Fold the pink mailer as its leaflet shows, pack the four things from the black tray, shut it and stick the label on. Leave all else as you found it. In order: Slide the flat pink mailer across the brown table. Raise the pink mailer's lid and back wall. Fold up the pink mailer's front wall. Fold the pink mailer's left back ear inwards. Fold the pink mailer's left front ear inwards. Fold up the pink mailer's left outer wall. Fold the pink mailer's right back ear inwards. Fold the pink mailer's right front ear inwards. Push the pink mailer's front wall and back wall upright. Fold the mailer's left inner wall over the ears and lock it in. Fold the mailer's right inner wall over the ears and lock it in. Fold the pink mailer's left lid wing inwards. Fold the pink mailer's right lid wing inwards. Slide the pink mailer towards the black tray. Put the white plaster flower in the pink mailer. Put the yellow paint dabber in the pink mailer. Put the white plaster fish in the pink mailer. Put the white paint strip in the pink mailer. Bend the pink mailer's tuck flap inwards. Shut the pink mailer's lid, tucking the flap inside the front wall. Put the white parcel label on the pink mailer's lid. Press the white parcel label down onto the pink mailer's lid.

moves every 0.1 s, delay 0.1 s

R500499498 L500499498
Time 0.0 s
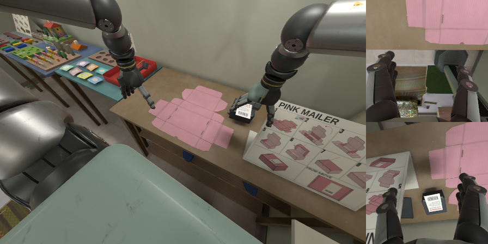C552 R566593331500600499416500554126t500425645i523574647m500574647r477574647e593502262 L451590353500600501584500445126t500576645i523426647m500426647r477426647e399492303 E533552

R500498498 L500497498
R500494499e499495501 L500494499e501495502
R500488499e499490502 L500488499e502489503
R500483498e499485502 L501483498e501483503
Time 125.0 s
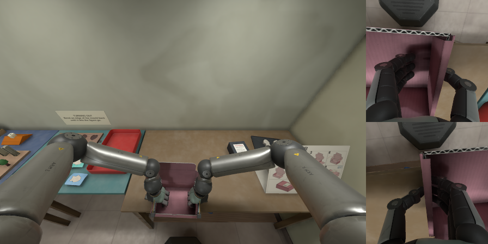C541 R517693302494600501400494502003t500489641i523511645m500511645r477510645e587587309 L465694306496600502400496504049t500534645i523468646m500467646r477465647e407579309 E500541

Lr500503502
Lr500504502
hold
L499500501500500500500i500494502m500495501
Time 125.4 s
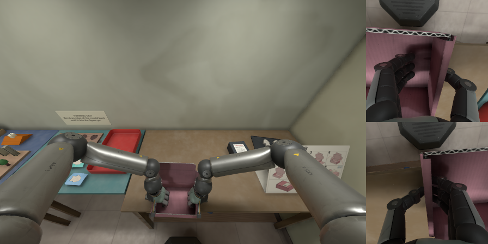C541 R517693303494600501400494502003t500489641i523511645m500511645r477511645e587587309 L465693306496600502400496504050t500534645i523467646m500466646r477466647e407579309 E500541

Lr500504502
Li500501500m500502500r500502500
Li500504499m500505499r500500499
Li500505499
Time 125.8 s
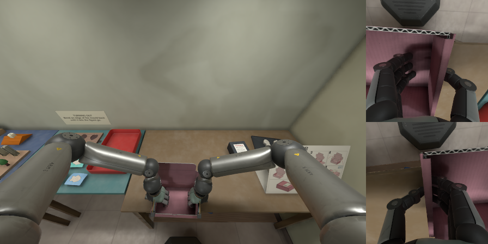C541 R517693302494600501400494502003t500489641i523511645m500511645r477511645e587587308 L465693306497600502400497504054t500534645i523462648m500462647r477469648e406579308 E500541

L500500500500500500500i500505499r500499498
hold
Li500501500m500501500
Lr500499500
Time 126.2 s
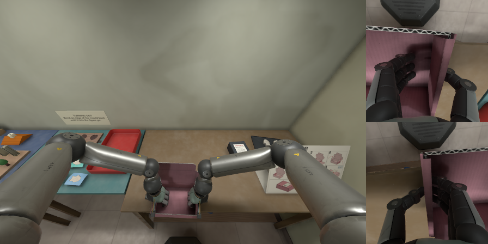C541 R517693302494600501400494502003t500489641i523511645m500511645r477511645e587587308 L465693306497600502400497504050t500534645i523468646m500466646r477468646e406579308 E500541

Rt500510497i500495499m500494499r500495499 Lt500502500i500498500m500499500r500498500
R500509499t500504499i500498500m500498500r500498500 L499504498499500502500t500505500i500495500m500496500r500495500
R500506500t500499500i500500501m500500499r500500501 L497508497499500504500t500509500i500492500m500492500r500492500
R500504500i500501500m500501500r500501500 L496508496i500491500
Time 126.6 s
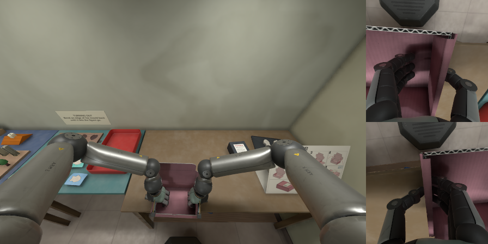C541 R517693302494600501400494502004t500489641i523511645m500511645r477511645e587587308 L465693306496600501400495504052t500536645i523467646m500466646r477466646e407579309 E500541

R499502500 L497507496499500502500i500491501m500491501r500492501
R499500500t500499500i500501499m500501500r500501499 L498502496i500491501m500491501r500492501
R499499500t500498500i500502500m500502500r500502500 L499496496i500491502r500492502
R500496500t500493501i500508500m500508500r500508500 L500485497i500492501m500493501
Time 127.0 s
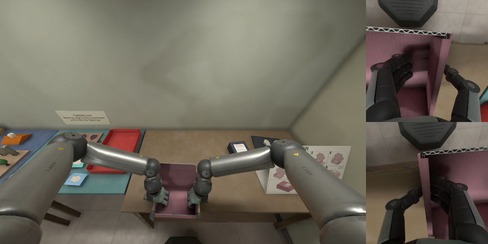C541 R517693302495600500400495503008t500487641i523512645m500512645r477512645e587587307 L464693305495600500400495504065t500542645i523459646m500459646r477460646e407579308 E500541

R501491499t500485503i500512501m500512501r500512501 L500473499i500499500m500499500r500499500
R501483498t500482503i500515501m500514501r500515501 L500466499i500503499m500502500r500502499
R501474498t500483502i500514501m500514501r500515501 L499463499i500504500m500503500r500503500e497477504
R501469499t500485501i500514501m500514501r500514501 L492467499500499496500m500503500r500502500e477477494
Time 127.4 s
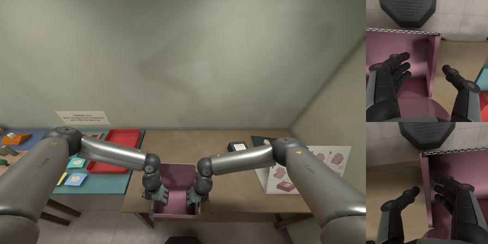C541 R517688301494600500400494503035t500473644i523526646m500525646r477526646e587585308 L464681304494600500400494504068t500542645i523457646m500457647r477458647e406574309 E500541

R499467498500501500500t500486501i500513501m500513501r500513501 L485472500499499490500e452479479
R492473497500503499500i500509500m500509500r500509500 L476480499499500484500e435481461
R483480496500506498500t500495500e477484513 L469486500499500479500e427485442
R475488494500509497500t500498500e463480517 L465491501499500477500e430491430
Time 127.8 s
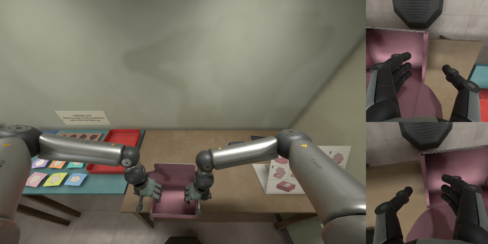C541 R514675301495600501400495506063t500458645i523539647m500539647r477540647e587578310 L456670304511599499401511503066t500542645i523459647m500459647r477459647e387564300 E500541

R466495493500513496500e448483517 L460493505499500476500
R462504494500515496500m500501500e446502509 L456494510499499476500
R469515498501512497500e460519500 L457496515498497479500
R480524503501508499500e475521496 L465498518495494483500
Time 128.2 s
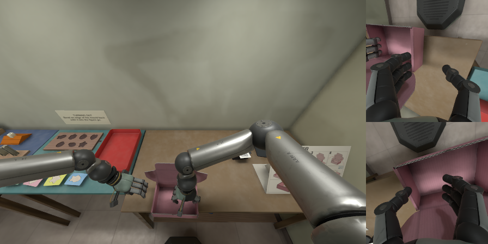C541 R500676299502600502404501526065t500458645i523541647m500540646r477541647e565576317 L438667309548588498412548501066t500542645i523459647m500459647r477459647e362560265 E500541

R491529509e486516496 L482499521489489487500
R497528514 L496499523483485491500
R500524517 L504500522479482493500
R500520517 L507500522478481494500
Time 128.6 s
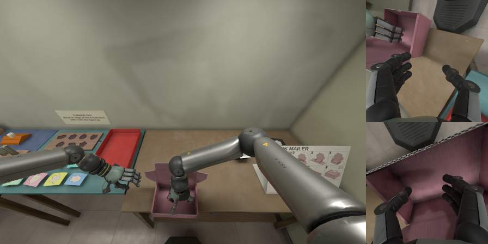C541 R496686304502600502405501530065t500458645i523541647m500541646r477541647e560580315 L432666318562578493423559476066t500542645i523459647m500459647r477459647e362561266 E500541

R500516513500500500500 L508500522478481494500
R500513508 L508499522479480494500
R500511503 L508500521478480494500
R501509501 L509500522478480494500
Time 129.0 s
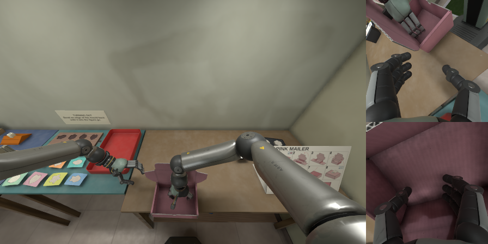C541 R496694309502600501405501530065t500458645i523541647m500541646r477541647e559584314 L436666327572568488442550436066t500542645i523459647m500459647r477459647e367566275 E500541

R502509500 L509500522479481495500
R503511500i500502501 L508500522478481494500
R504511500i500503502m500502501 L508500523478480494500
Ri500504502 L508501523478480494500
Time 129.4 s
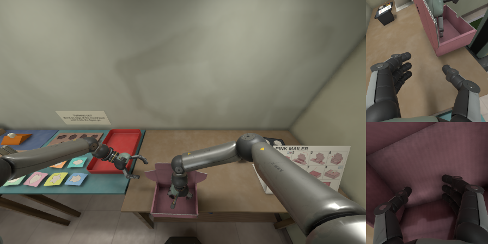C541 R495695310500600502404499529064t500458645i523538645m500539646r477540646e559585314 L439666338582556489469528409066t500542645i523459647m500459647r477459647e372574282 E500541

L508501523479480494500
Ri500505502m500503501 L508500520481482495500
Rr500501501 L505499511489490497500
Ri500506503m500504502
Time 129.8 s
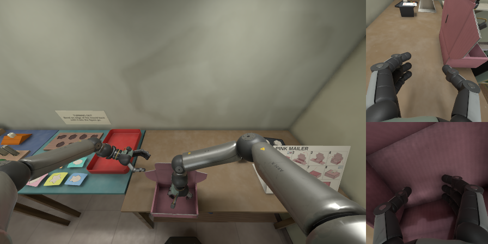C541 R495695310500600501404499529064t500457645i523538645m500539646r477540646e560585314 L442666347588547497496501400066t500542645i523459647m500459647r477459647e377582284 E500541

Ri500507503
Rt500500501r500502501
Ri500508502m500505501
hold
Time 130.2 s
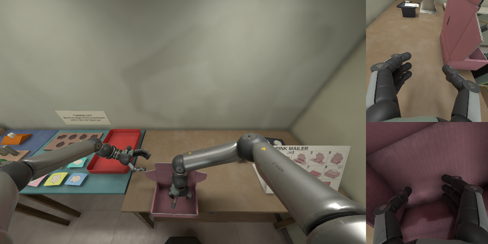C541 R495694310499600501404499529064t500458645i523539646m500540647r477541647e560585314 L442666348588547497497500400066t500542645i523459647m500459647r477459647e377583284 E500541

Ri500508502m500505501 L501500501
Ri500509502 L502500501
Rr500502500
Ri500510502
Rm500506501
Ri500510502
R503511500501500498500i500511502
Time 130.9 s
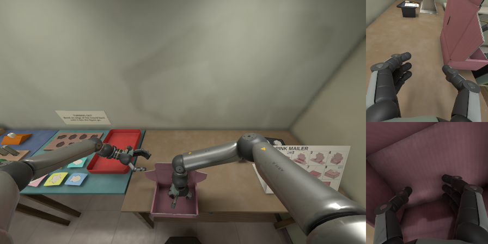C541 R495694310499600501404499529064t500458645i523539646m500540647r477542647e560585314 L442666348588547497497500400066t500542645i523459647m500459647r477459647e378583285 E500541

R503510500502500500500t500498500
R503509500i500511501r500499499
Ri500512501m500504500r500499500
R502509500r500499500
Rt500497501m500502500
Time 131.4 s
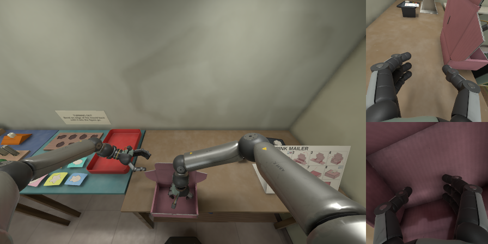C541 R495694310498600501404498529068t500459645i523539647m500544647r477541647e561585314 L442666348588547497497500400066t500542645i523459647m500459647r477459647e378583284 E500541

Ri500512500m500501499
Ri500513500m500499499 L510499496
Rt500496501m500498499 L523498492e497500495
Rm500497500 L524497485500499500500
Ri500513501 L516495479
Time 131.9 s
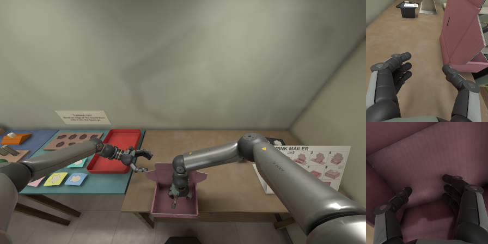C541 R496694310499600501404499529068t500458645i523540646m500544646r477541647e561585314 L447666346588547497497500400066t500542645i523459647m500459647r477459647e377583283 E500541

Rm500498500 L507496475
L504497472
Rt500496501m500498500 L506499472
Rm500499500 L510500474
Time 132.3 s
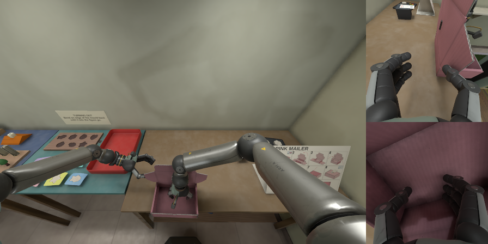C541 R495694310499600501404499529066t500458645i523541646m500542646r477541647e560585314 L451664336588547498498501400066t500542645i523459647m500459647r477459647e371582275 E500541

L517500478t500502501
Rt500496501 L523499482
L527498491t500505501
L528497500t500506501
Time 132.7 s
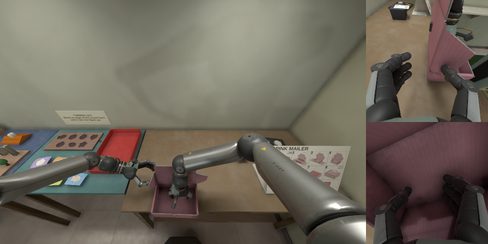C541 R496694310499600501404499529065t500458645i523541646m500541646r477541647e561585314 L459664326588547498498500400063t500540645i523459647m500459647r477459647e369583270 E500541

L527497508
Rt500495501i500511501 L524497515
L521498517t500503500e513504518
L516500516t500501500
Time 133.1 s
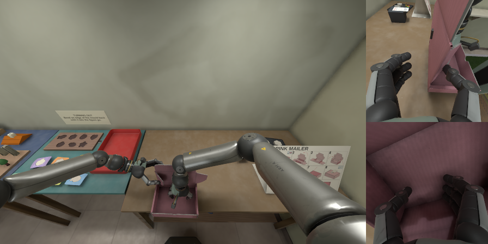C541 R496694310499600501404499529065t500458645i523542646m500541646r477541647e561585314 L469663330588547498497500400068t500544645i523459647m500459647r477459647e373586276 E500541

L511501514
Ri500510501 L508501510
Rt500495500 L504500505t500498500
L500499500t500497500
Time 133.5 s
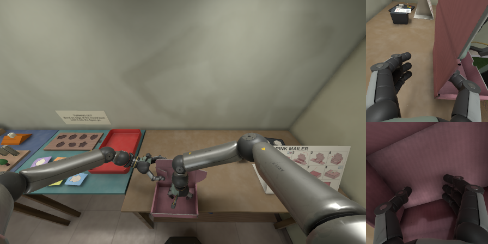C541 R495694310499600501404499529065t500458645i523542647m500541646r477541647e560585314 L472664335588547498497500400070t500546645i523459647m500459647r477459647e376587279 E500541

L494498493t500496500
Ri500509501 L488497486
L481497484t500495499
L477497485
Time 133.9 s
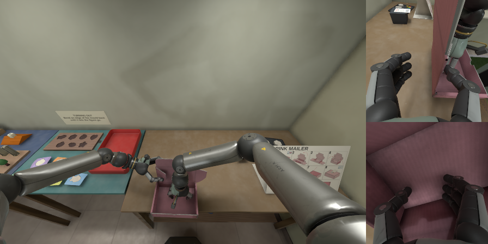C541 R495694310499600501404498529066t500458645i523542647m500541646r477541647e560585314 L469663332588547498498500400068t500545645i523459647m500459647r477459647e373586276 E500541

L473498486t500496499
L470500488t500499500
L478500492t500501501
Ri500508501 L491500496
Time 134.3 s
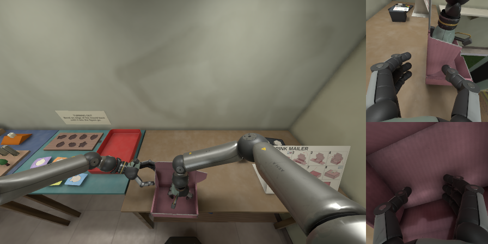C541 R495694310499600501404498529066t500457645i523542647m500541646r477541647e561585314 L457662326588547498498501400065t500541644i523459647m500459647r477459647e367582269 E500541

Lt500501500
hold
Rt500496501
hold
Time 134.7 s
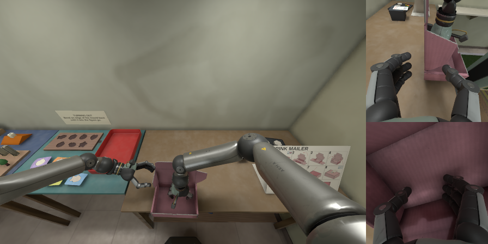C541 R495694310499600501404498529066t500457645i523542647m500541646r477541647e561585314 L455663325588547498498500400066t500542645i523459647m500459647r477459647e366581267 E500541

L500500500
R504506499 L489500492501502502500
R504502499i500507501 L476500483503505504500
R503495497501500499500 L477500480507510508500
R502486494501499499500i500506500 L488501481510516513500
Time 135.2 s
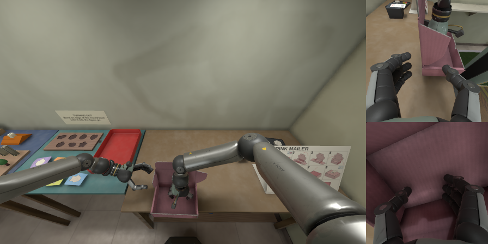C541 R496694309499600501404498529067t500457645i523544647m500541646r477541647e561585314 L449663321587550496494502400066t500542645i523459647m500459647r477459647e364578265 E500541

R503474490500498498500t500507499i500495499m500497500r500497500 L496501483512520516500
R506466488t500518497i500488498m500492499r500492499e501479507 L500501484513521517500e504487516
R512461487500498500500t500500499i500501500m500501500r500501500 L500502484513522518500
R519461488501497502500t500497500i500502500m500503500r500503500e523473506 L500502485513522518500
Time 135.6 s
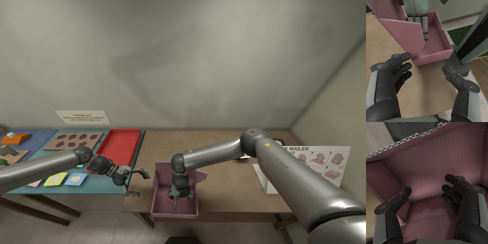C541 R497684306501600502404500527060t500460645i523543647m500538646r477538647e562579315 L445664313571569485466515407066t500542645i523459647m500459647r477459647e364572267 E500541

R531470489501494507500i500500501e547475500 L501502484513522518500
R543481491500491512500i500496500m500501500r500501500e575482488 L501502484514522518500
R549490493500489515500i500497500m500501500r500501500 L502503485513521516500
R551493494501488516500 L502502485512520516500
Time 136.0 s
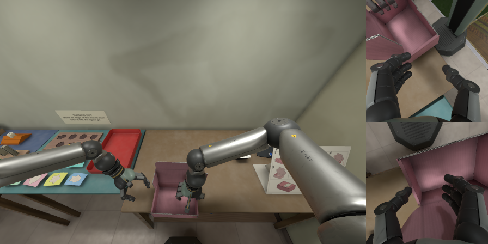C541 R510671302491600502402490519064t500458645i523542647m500540646r477540647e583569314 L444666307544588482433518427066t500542645i523459647m500459647r477459647e366569273 E500541

R550496496501490516500 L501502484512519516500
R548497499501492516500 L500503485512519515500
R547497504501494517500 L501504485511518515500
R547497510500497518500e550490435 L506504486511517514500e524505530
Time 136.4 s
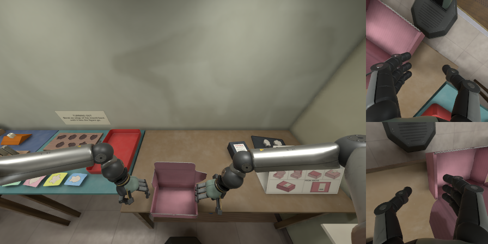C541 R532668301464593500407464503065t500458645i523541647m500541646r477541647e627567284 L443668300514599491410509457066t500542645i523459647m500459647r477459647e371570282 E500541

R544498515497502518500e532491450 L514503490509514512500e532502538
R530499519491509515500 L526502494506508507500e540496543
R513500521485514511500 L536503498502503503500e547494543
R500500524481518509500 L541503500500501501500e552492541
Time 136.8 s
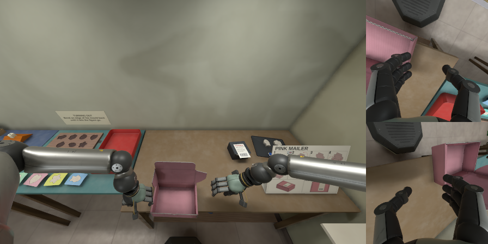C541 R546667308444583498418444510065t500458645i523541647m500541646r477541647e636564271 L450669297500600502404500473066t500542645i523459647m500459647r477459647e382570295 E500541

R494500524479520508500 L542503501e553494534
R493500523478520508500 L543503502500500500500e551500527
R493499523478520507500 L542505505
R493499522478520507500 L537513509
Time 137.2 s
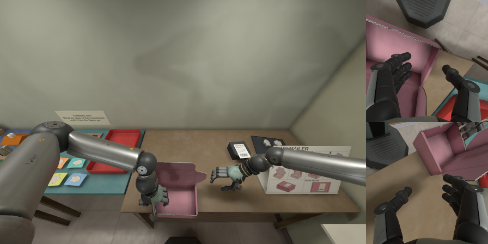C541 R545668318432573491434444549065t500458645i523541647m500541646r477541647e633567275 L468670298498600502403499474066t500542645i523459647m500459647r477459647e405568310 E500541

R492499523478520508500 L528521512
R492500523478521508500 L517528513
R492500524478521507500 L508531514
R492499523478520507500 L503527516
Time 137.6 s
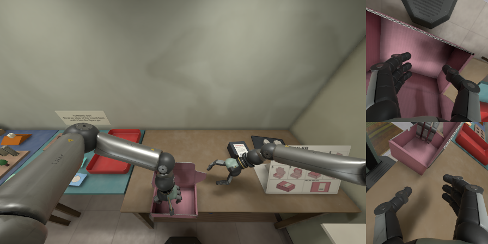C541 R542667330420560491464464586065t500458645i523541647m500541646r477541647e627575280 L482681303498600501404498474066t500542645i523459647m500459647r477459647e419577313 E500541

R492499522477520508500 L501522517e502514496
R492500522477521508500 L501519515e502513496
R493500519481518506500 L500515511
R497499510490510503500 L500512506
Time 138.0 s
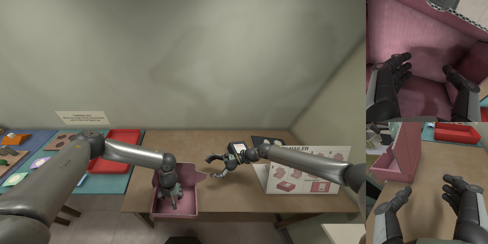C541 R538667340412548498495495600065t500458645i523541647m500541646r477541647e624583281 L483691311498600501404498474066t500542645i523459647m500459647r477459647e420582311 E500541

L499510501
L499509499
L498510499
L497510499
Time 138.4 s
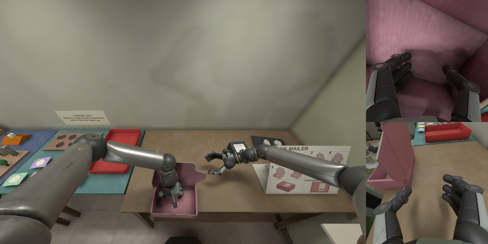C541 R538667342412547500500500600065t500458645i523541647m500541646r477541647e623584281 L483694312499600502403500474065t500542645i523460646m500460646r477460646e420584311 E500541

Lm500498501
R499500501 Li500497501
hold
Lt500500501i500496502m500497501r500498501
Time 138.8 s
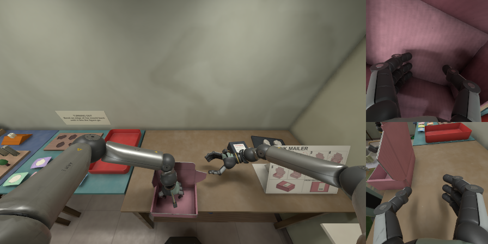C541 R538668343412547500500500600065t500458645i523541647m500541646r477541647e623584282 L483694313501600502403501474065t500543644i523461646m500461646r477460646e419584311 E500541

hold
L497509499500500502500
L497509499501500500500i500495501m500497501
Lr500498500
Li500495501m500497501r500498500
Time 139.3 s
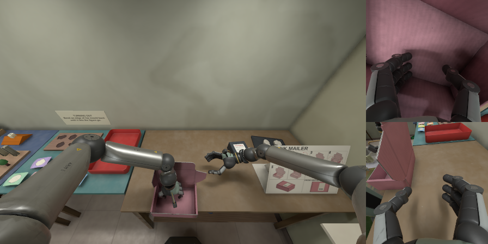C541 R538667343412547500500500600065t500458645i523541647m500541646r477541647e623584282 L483694313501600502403502474065t500542645i523461646m500459647r477459647e419584311 E500541

hold
Li500494502
R498499500 Lt500501501
R489499498500501500500
R475499496 Li500493502r500501500
R473498491500501500500 Li500493501
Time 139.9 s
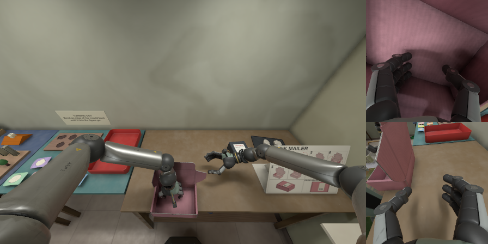C541 R535667342412547501501500600065t500458645i523541647m500541646r477541647e622585282 L483694313501600502403502474065t500542645i523461647m500460647r477458647e418584311 E500541

R480496486500501500500 Li500492501
R489496479500501500500e509497489 Lt500502501
R495497475e511495488 Lm500497500
R496498474 Li500492501
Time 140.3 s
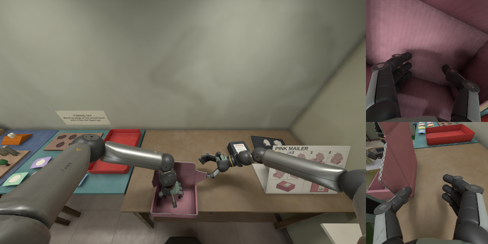C541 R528666335412547502502500600065t500458645i523541647m500541646r477541647e626585278 L483694313501600502403502474065t500542645i523460647m500459647r477459647e419584311 E500541

R492499473
R487500475 Li500491501m500497500
R482501479t500495500 Lt500503500
R478500486t500493501 Lr500500499
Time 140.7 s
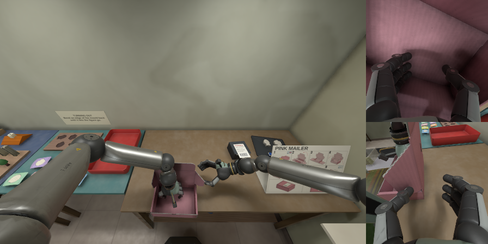C541 R525665326412547502503500600061t500462644i523541647m500541646r477541647e628585274 L483693313501600502403501474066t500542645i523460647m500458647r477459647e419584311 E500541

R475499493t500493501 Li500490500
R474497502t500494501
R474496510t500495500 Lm500499500
R478497516t500497500
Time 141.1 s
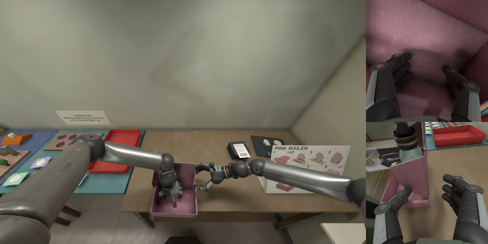C541 R515665323412547502502500600067t500457645i523541647m500541646r477541647e625588276 L483693313501600502403502474067t500542645i523459646m500458647r477460646e418584312 E500541

R482498518t500499500 Li500491501r500499500
R486499516 Lt500503501m500501500
R490499514t500502500e490501512
R493500510e492499510
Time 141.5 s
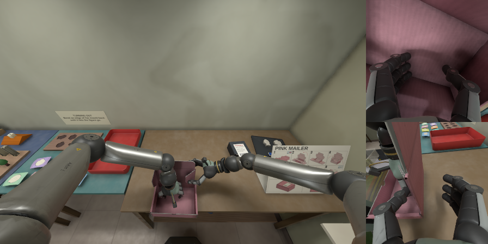C541 R507665330412547501502500600069t500454645i523541647m500541646r477541647e619590283 L483693313501600502403501474067t500542645i523459646m500458646r477459646e419584311 E500541

R495501507t500503500e495500505 Lt500503501
R499501502t500504500 Lm500501501
R502499496t500504500 Lm500502501
R508498489t500504500
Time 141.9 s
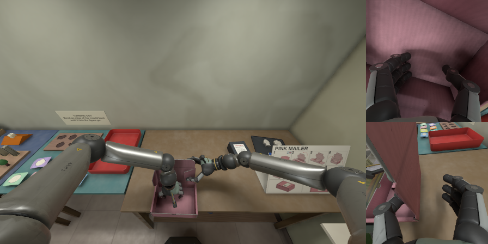C541 R507665332412547502502500600068t500455645i523541647m500541646r477541647e618590284 L483694313501600502403501474067t500542645i523459646m500458646r477459646e419584311 E500541

R514497485t500504500 Lt500503501
R519498483t500504500 Li500492501m500502500
R522498484t500504500 Lm500503500
R525499486 Lt500503501
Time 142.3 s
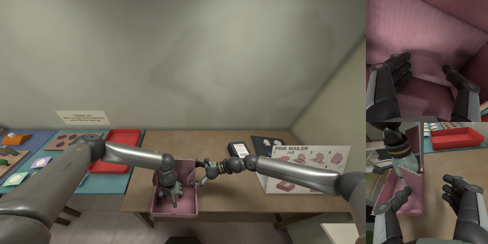C541 R512664326412547502502500600066t500457645i523541647m500541646r477541647e623588279 L483694313501600502403501474067t500543645i523458646m500458647r477459646e419584311 E500541

R527500487t500501500
R520500490t500499500 Li500492502
R508500496 Lr500500501
Li500493502
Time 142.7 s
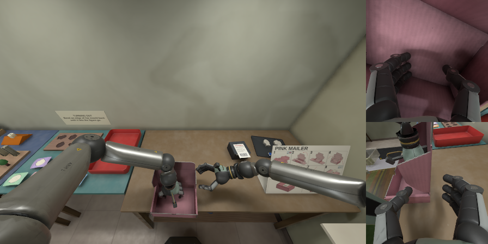C541 R523664321412547502502500600064t500459645i523541647m500541646r477541647e629584272 L483694313501600502403501474067t500543645i523459646m500458647r477459646e419584312 E500541

Rt500499500 Lm500501500
Li500493501m500499500
hold
R504496499501498498500
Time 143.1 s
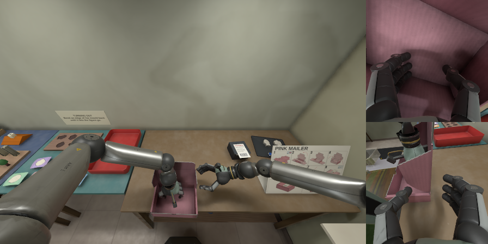C541 R523664321412547502502500600065t500458645i523541647m500541646r477541647e630584272 L483694313501600502403502474065t500543645i523459647m500460647r477459647e419584311 E500541

R519485499504493492500
R531474499507488486500
R531469498509485483500
R527467497509483482500e506465505 L498509500r500500499
